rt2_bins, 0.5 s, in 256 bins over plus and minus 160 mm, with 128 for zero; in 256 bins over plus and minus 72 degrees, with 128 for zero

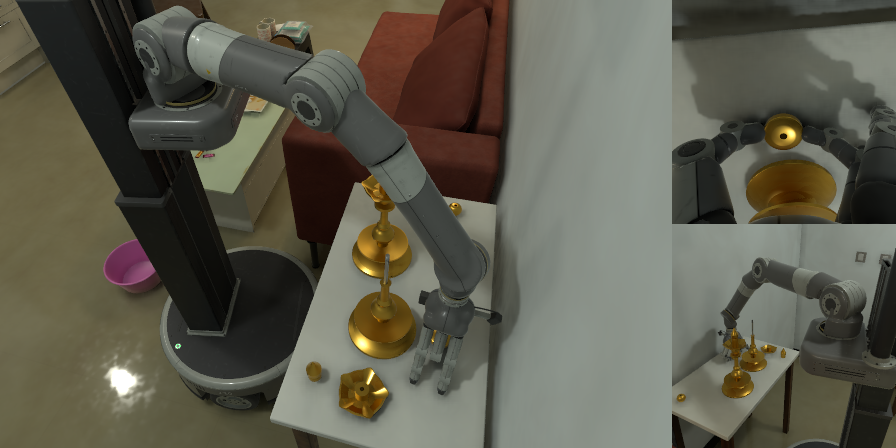R 634 -329 724, -1 -2 -100, -32 -95 2, 43, tips 0 -35 158, 30 115 165, 0 31 160, -30 115 165. Base. Camera 467 -830 1672, -8 66 -74, 100 8 -4

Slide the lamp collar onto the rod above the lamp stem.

0 126 130 161 128 128 126 207 128 128 128 128 121 132 128 128 128 128 121 132 128 128 128
